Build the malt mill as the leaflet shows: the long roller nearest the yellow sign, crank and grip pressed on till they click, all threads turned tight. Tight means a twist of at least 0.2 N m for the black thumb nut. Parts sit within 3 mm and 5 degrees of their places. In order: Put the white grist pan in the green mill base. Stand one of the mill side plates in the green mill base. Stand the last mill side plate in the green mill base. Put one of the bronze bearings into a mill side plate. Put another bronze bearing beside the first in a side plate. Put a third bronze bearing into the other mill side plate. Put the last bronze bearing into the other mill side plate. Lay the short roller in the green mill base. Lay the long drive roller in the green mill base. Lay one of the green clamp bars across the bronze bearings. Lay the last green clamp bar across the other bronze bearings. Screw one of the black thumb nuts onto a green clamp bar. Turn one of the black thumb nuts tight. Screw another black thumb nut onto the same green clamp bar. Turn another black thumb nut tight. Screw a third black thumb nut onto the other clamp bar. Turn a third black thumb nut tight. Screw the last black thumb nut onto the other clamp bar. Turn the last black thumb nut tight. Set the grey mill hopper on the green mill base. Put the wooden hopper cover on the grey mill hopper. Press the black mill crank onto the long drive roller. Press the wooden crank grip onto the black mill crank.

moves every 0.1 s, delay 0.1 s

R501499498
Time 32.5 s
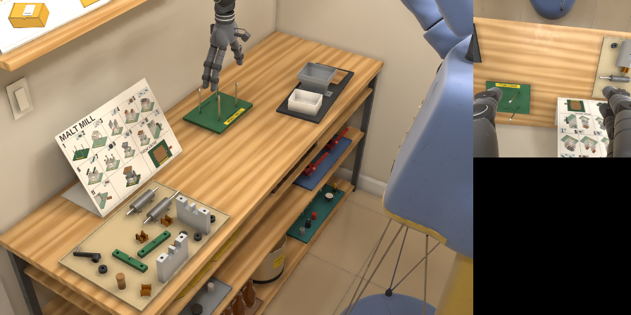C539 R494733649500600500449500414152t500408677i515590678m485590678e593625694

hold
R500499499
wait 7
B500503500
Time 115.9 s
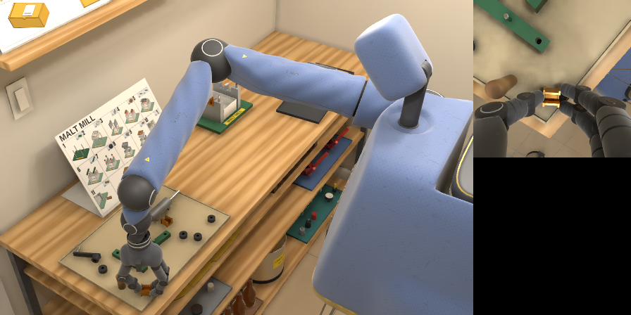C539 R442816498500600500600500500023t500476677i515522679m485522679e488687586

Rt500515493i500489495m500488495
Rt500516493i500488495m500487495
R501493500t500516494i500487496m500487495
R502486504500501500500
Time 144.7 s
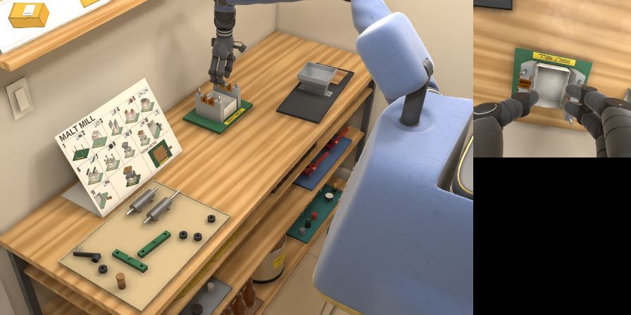C539 R488779716497600501460499408040t500468676i515530678m485531678e591667678

R472501442500482500500e478495493
R473503442499482500500e476496492
R473505441499482500500
R473506441500482500500
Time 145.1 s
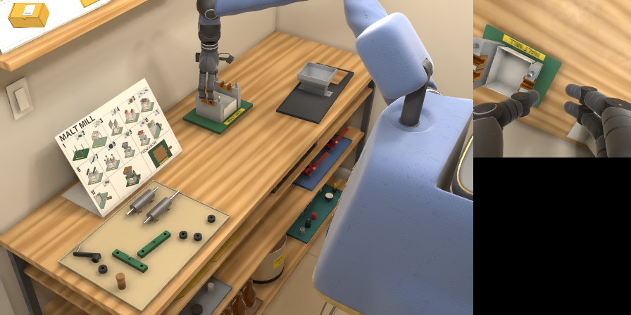C539 R476781691498600501487500401040t500468676i515530678m485531678e583664675

R473506442500482500500
R473507443500482500500e467499487
R472508442499482500500e464499485
R472508442499483500500e463501484
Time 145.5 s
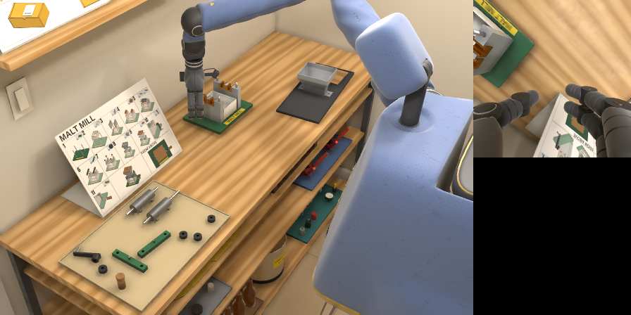C539 R465784666499600501514501401040t500468676i515530678m485531678e570662670

R473508442500483500500e463503483
R474509442500482500500e463503481
R474510443500482500500e462504479
R473510443500482500500e461505477
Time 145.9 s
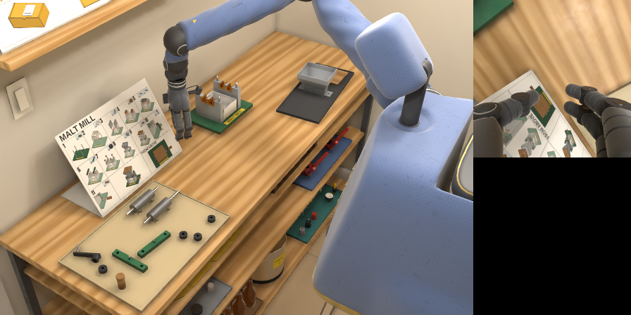C539 R453788641499600500540501408040t500468676i515530678m485531678e553662661

R473510443500483500500e460507475
R473511442500483500500e460506472
R473512443500482500500e460507470
R473513444500482500500e461509469
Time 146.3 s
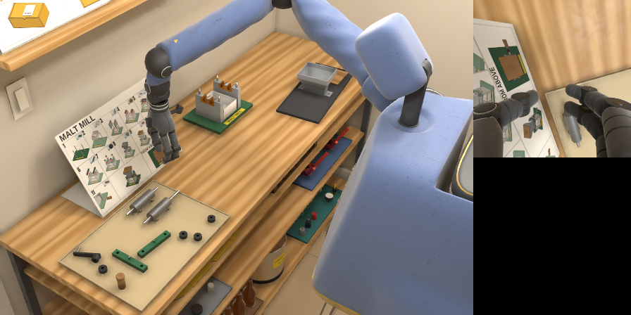C539 R441794616500600501563501422040t500468676i515530678m485531678e536663649

R475514446499484500500e463512469
R479515453499486501500e469511472
R483514463500489501500
R489511476500493501500
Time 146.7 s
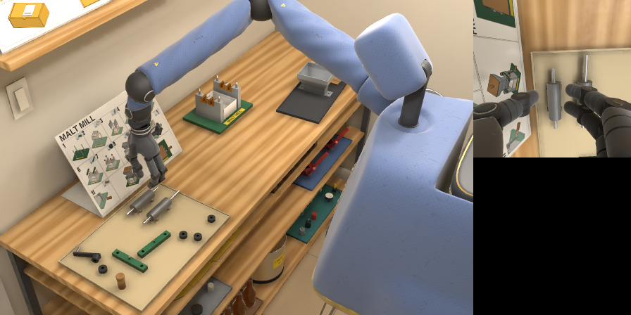C539 R430801594500600500580500440040t500468676i515530678m485531678e520666635

R494509487500496501500
R499505495
hold
R501498499500500500500
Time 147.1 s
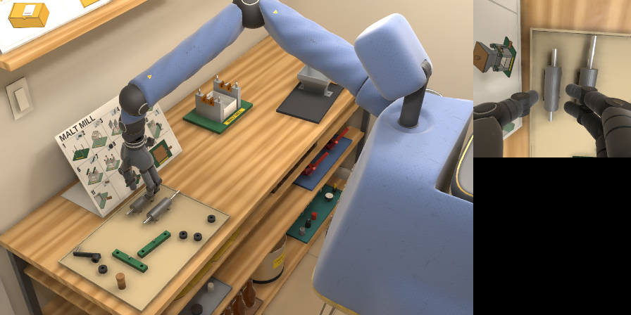C539 R427805587500600500584500446040t500468676i515530678m485531678e515668631

hold
R500500498
R500504499
R501509499
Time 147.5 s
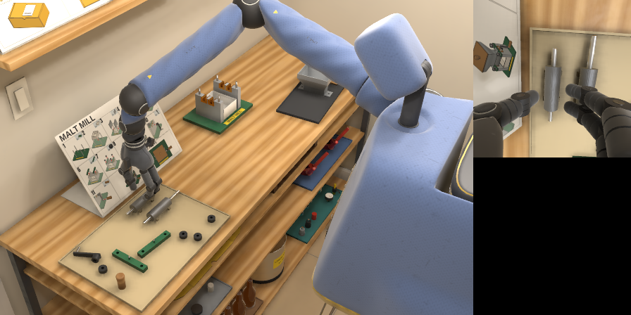C539 R427805587500600500584500446040t500468676i515530678m485531678e515669630

R501516499
R500520499
R500518499
R500511499
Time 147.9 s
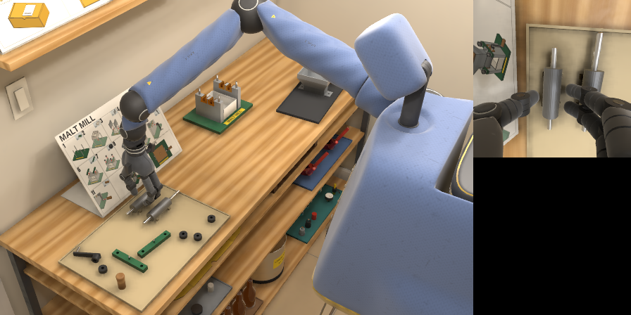C539 R427812587500600500584500446040t500468676i515530678m485531678e513673631

R500504498
hold
hold
hold
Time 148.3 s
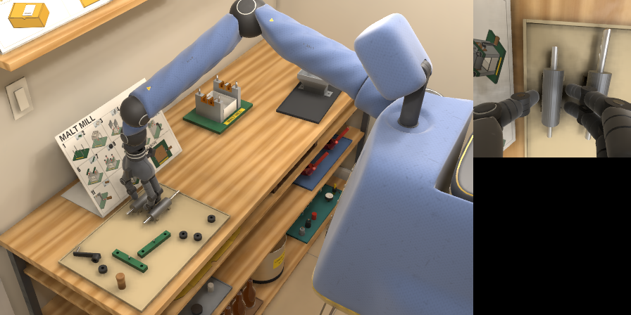C539 R427815587500600500584500446040t500468676i515530678m485531678e513676631

Rt500504500i500496500m500496500
Rt500510500i500495500m500490500
Rt500505500i500495500m500495500
R501499499t500505500i500495500m500495500
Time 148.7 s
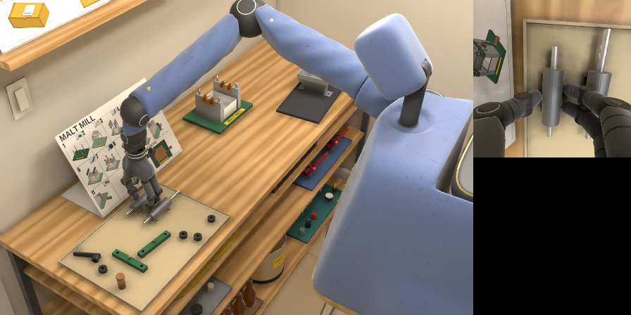C539 R427815587500600500584500446030t500474677i515527678m485525678e513676631

Rt500499500i500495500m500500499
Rt500505498i500497499m500496499
Rt500515494i500490496m500489496
Rt500524490i500484494m500482494
R500498499t500525489i500482493m500481493
R501493500t500525489i500482493
R502486503t500525490m500481493
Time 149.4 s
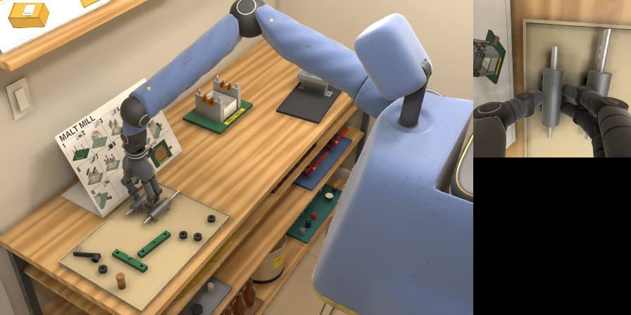C539 R427815587500600500584500446025t500476676i515523678m485523677e513676631

R505476511i500481493
R509469521m500480493e516481512
R515466534e524477518
R519467545e530479523
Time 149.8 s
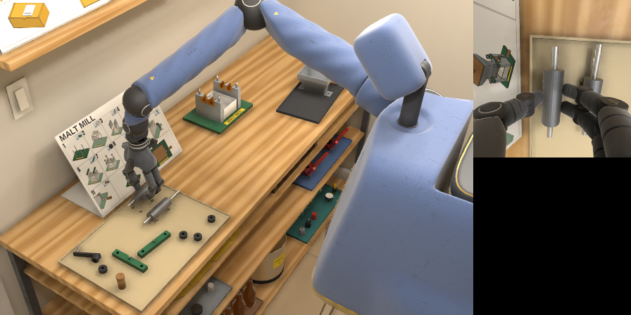C539 R429807592500600500584501446025t500476676i515523678m485523677e518670634

R522470551e532483525
R523474553t500523490i500482493m500481493e533486525
R522476555e533489524
R522479554e533503528
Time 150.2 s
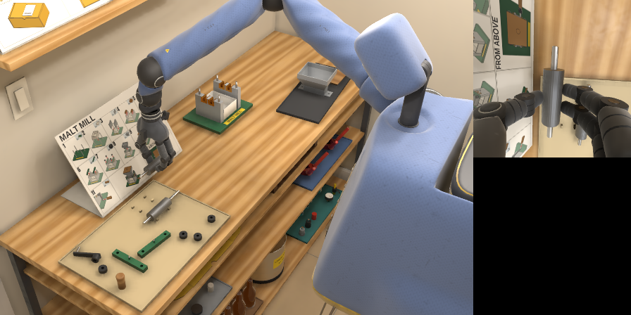C539 R438795614499600500584501446025t500476676i515523678m485523678e533661646

R523480555e534506528
R524483556e531501522
R523483556e529496517
R523484555e527496515
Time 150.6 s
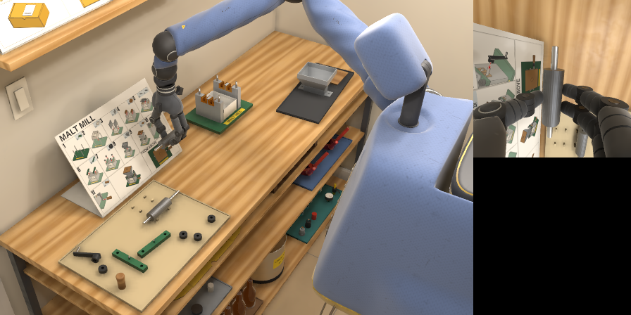C539 R448787639500600500584500446025t500476676i515523678m485523678e549660658

R524485555e526498514
R524486557e527510518
R524489558e525515518
R524491557e520508512
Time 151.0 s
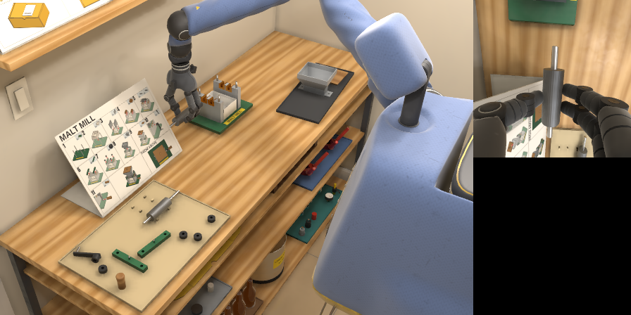C539 R457782664500600500584500446025t500476676i515523678m485523678e563659665

R524491557e516502508
R524492557501501500500e514503507
R524494557e511506507
R524497557e507508506
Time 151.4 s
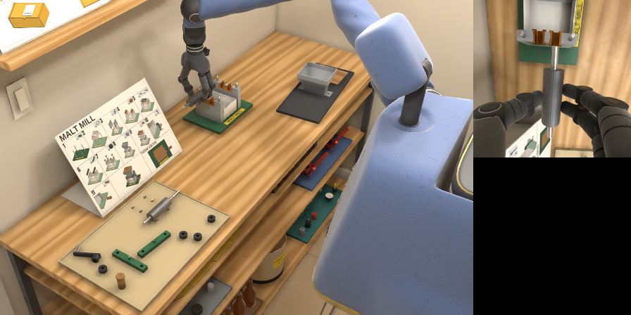C539 R468779690500600499584500446025t500476676i515523678m485523678e572661670

R523501556e503510505
R522506554
R519512544e499525508
R514516531e497528508
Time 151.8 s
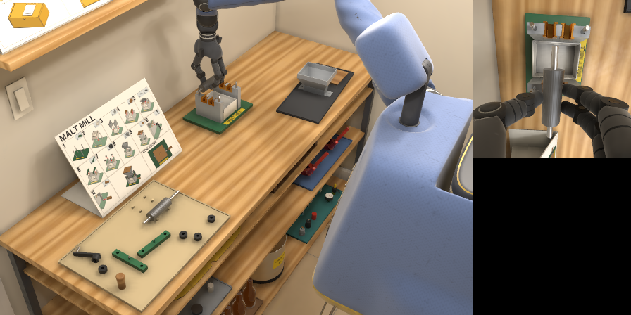C539 R477781716500600499584500446025t500476676i515523678m485523678e576664673

R508516517
R503510506
R501504500
hold
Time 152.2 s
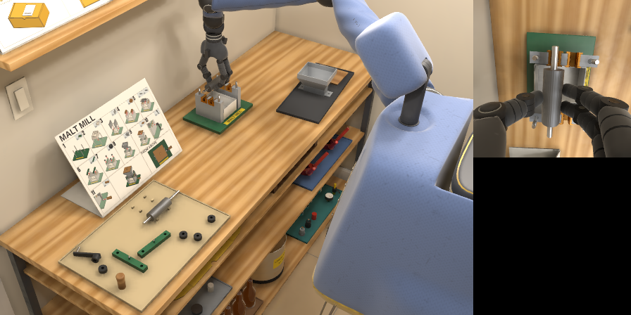C539 R481788725500600499584500446025t500476676i515523678m485523678e577671675

hold
hold
R500499498
R500501498501500500500
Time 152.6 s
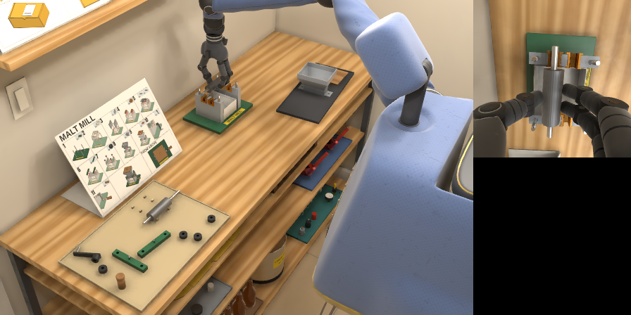C539 R481789726500600500584500445025t500476676i515523678m485523678e577672676

R500502497
R500502498
R501502498
R501502498
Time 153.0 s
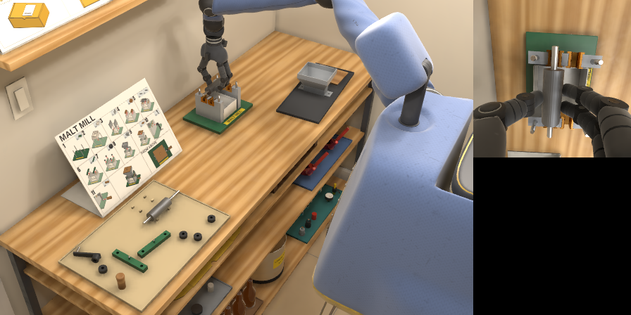C539 R481791725500600501584501446025t500476676i515523678m485523678e577673676

R501503498
R500503499
R500503499
R501503498
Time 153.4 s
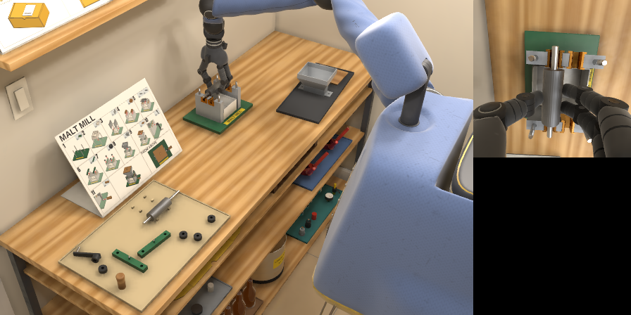C539 R481793725500600501584501446025t500476676i515523678m485523678e576674676

R501503498
R501502499
R500502499e493513501
Re494512501
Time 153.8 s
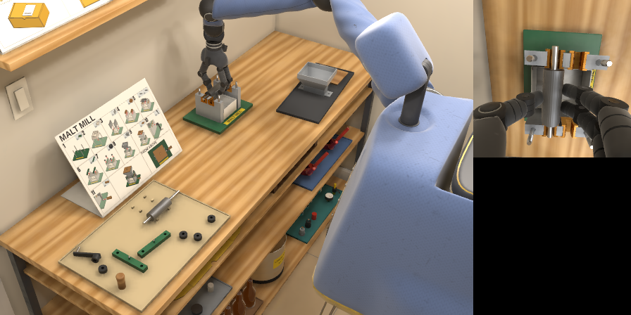C539 R481796725500600501584501446025t500476676i515523678m485523678e576676676

R501499498
hold
hold
R500498498t500518493i500485494m500485495
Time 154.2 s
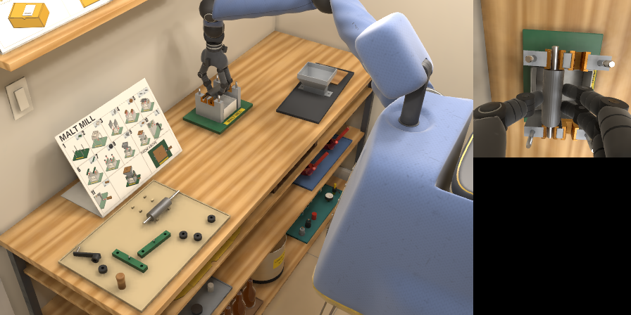C539 R481797725500600501584501445025t500476676i515523678m485523678e577677677

Rt500507498i500494498m500494498
Rt500499500i500501500m500501500
Rt500498500i500502500m500502500
Rt500497500i500503500m500503500
Rt500497500i500504500m500504500
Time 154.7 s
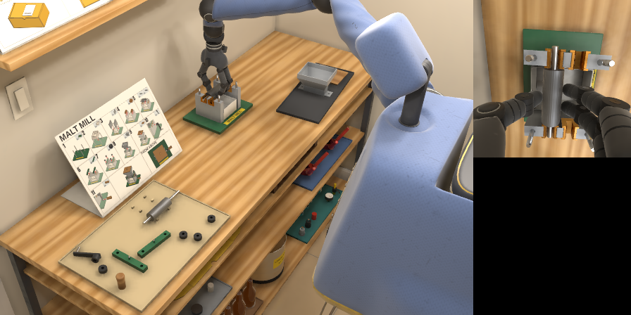C539 R481796725500600501584501445030t500473676i515526678m485526678e577677677

Rt500496500i500504500m500504500
hold
Rt500498500
R501498499i500501500m500501500
R501497499t500499500
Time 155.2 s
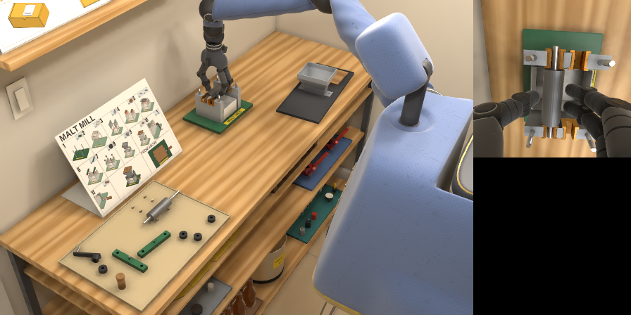C539 R481797725500600501584501446038t500469676i515530678m485530678e577678677

R501493498
R500486498
R499473495
R498463489
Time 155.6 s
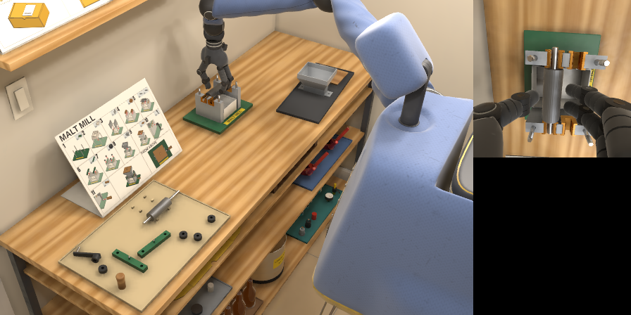C539 R481793725500600501584501445039t500468676i515530678m485530678e577676677

R493465471
R487474452e496485495
R484487440e493489495
R483496437
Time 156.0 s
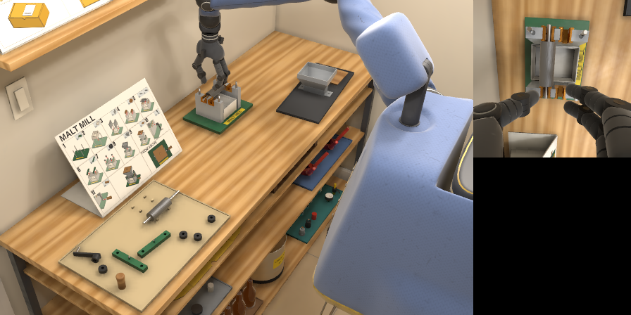C539 R477780710499600501584501445039t500468676i515530678m485530678e579668675

R483503436
R483506437
R483508436e480503494
R483509436
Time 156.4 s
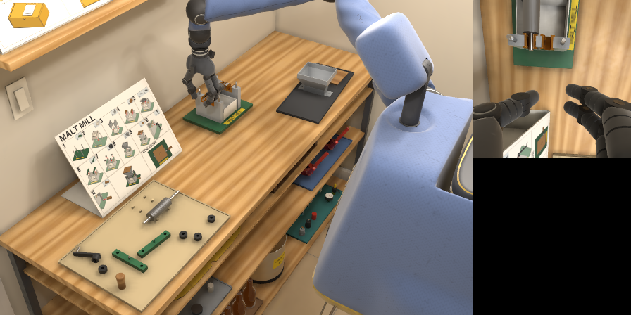C539 R470782683500600502584501445039t500468676i515530678m485530678e577667674

R483509436
R483510437
R483510437e472506490
R483511437e470506488
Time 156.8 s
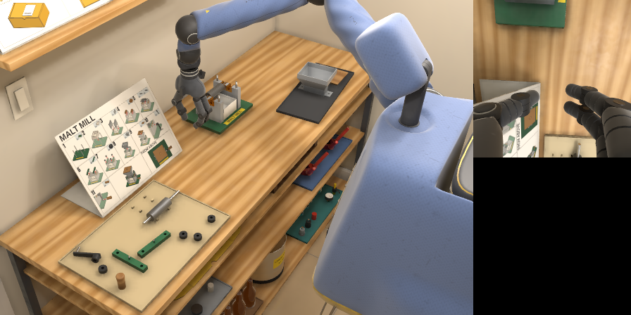C539 R463787656500600502584501445039t500468676i515530678m485530678e567668671

R483511436499499500500e467508486
R484511438e468510486
R484511438499500500500e466511484
R483512438e465510482
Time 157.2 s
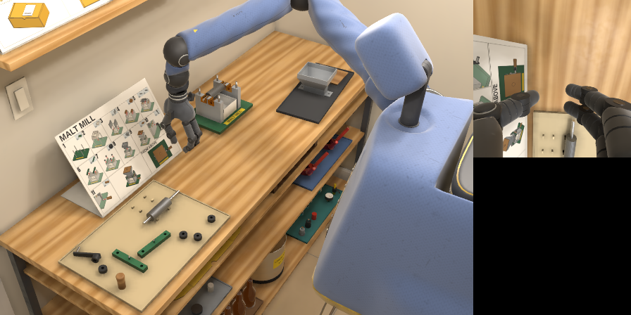C539 R456792629500600501584501446039t500468676i515530678m485530678e554670664

R483512437e464512480
R483512437e464512478
R484513439e464512476
R484513440e464513474
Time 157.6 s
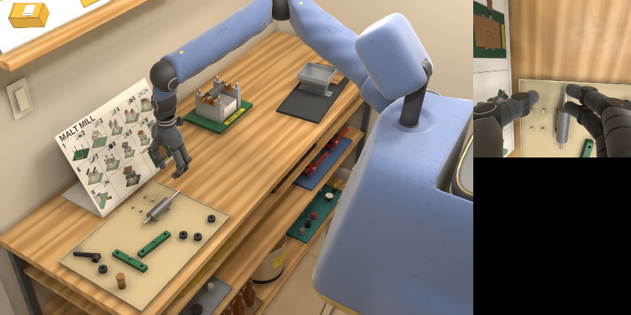C539 R448798602500600501584500446039t500468676i515530678m485530678e537673654

R486511446e468512475
R489509456e475512480
R492507470e483510486
R495505482e490507492
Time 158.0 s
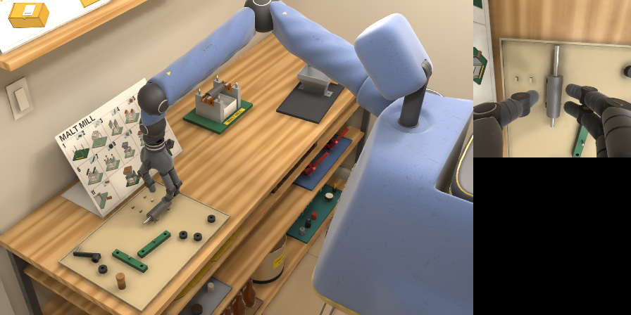C539 R443804581501600501584500446039t500468676i515530678m485530678e523678643

R498502491e496504497
hold
R501499498
hold
hold
